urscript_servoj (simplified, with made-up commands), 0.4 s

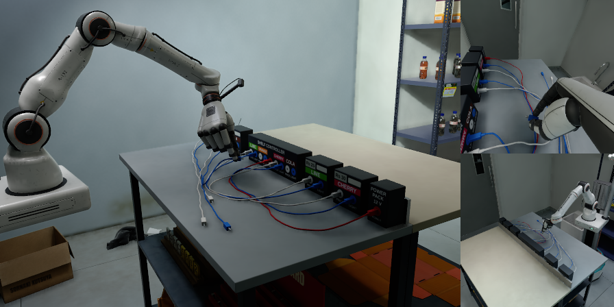R joints 5 34 88 -66 89 132, 643 -226 103, 28 -26 -92, -75 -65 -5, 0, tips 21 53 176, 23 82 178, 9 64 89, -14 61 80, -31 60 72. Torso joints 528. Base. Camera -145 -1286 492, 56 78 -28, 80 -60 -4
servoj([0.0950, 0.5992, 1.5312, -1.1562, 1.5552, 2.3086])
rq_move(255)
set_thumb([0.021, 0.053, 0.176])
set_index([0.023, 0.082, 0.178])
set_middle([0.009, 0.064, 0.089])
set_ring([-0.014, 0.061, 0.080])
set_little([-0.031, 0.060, 0.072])
set_torso([0.528])
set_base([0.000, 0.000, 0.0000])

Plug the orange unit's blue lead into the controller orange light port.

servoj([0.0424, 0.5979, 1.5583, -1.1692, 1.3556, 2.2448])
set_thumb([0.023, 0.064, 0.173])
set_index([0.025, 0.071, 0.174])
set_ring([-0.014, 0.061, 0.079])
set_little([-0.030, 0.059, 0.073])
